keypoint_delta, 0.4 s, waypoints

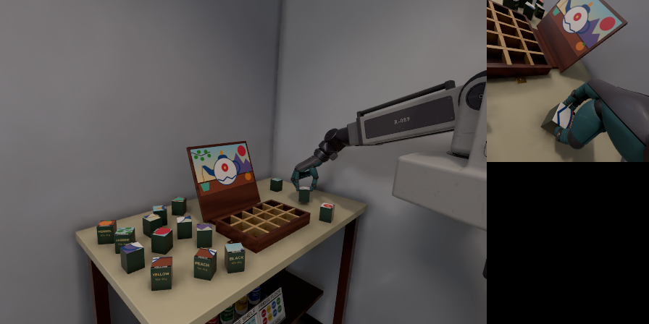R 257 331 1034, 2 100 -1, -98 2 18, 37, tips 15 18 122, 24 70 123, 6 70 123, -8 28 67, -17 30 58. Base. Camera 390, 1 22 98, 100 -4 0

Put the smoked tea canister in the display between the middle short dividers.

R462485492491499491528502511t501511498i499494499m500495499r500500497l500500500 B500500500
